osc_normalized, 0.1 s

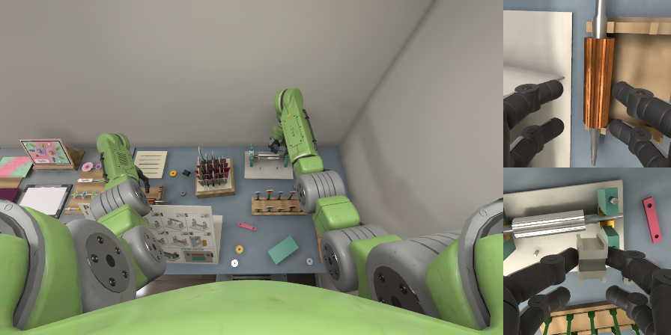R 581 -126 161, -3 -4 -100, -10 -99 4, 15, tips 19 -12 146, 18 19 149, -18 24 146, -18 -23 146. L 399 464 79, -37 0 -93, 93 0 -37, 40, tips 18 28 147, 18 -28 147, -18 -28 146, -18 28 147. Base. Head 0 62. Camera 100 1 895, 47 0 -88, 0 -100 0

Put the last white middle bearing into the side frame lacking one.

[0.014, -0.047, -0.046, -0.008, -0.006, 0.046, 1.00, 0.000, 0.000, 0.000, 0.000, 0.000, 0.000, 0.000, 0.000, 0.000, 0.000, 0.000, 0.000, -0.002, -0.001, 0.001, 0.000, 0.000, 0.000, 0.37, 0.000, 0.000, 0.000, 0.000, 0.000, 0.000, 0.000, 0.000, 0.000, 0.000, 0.000, 0.000, 0.000, 0.000, 0.000, 0.000, 0.000]
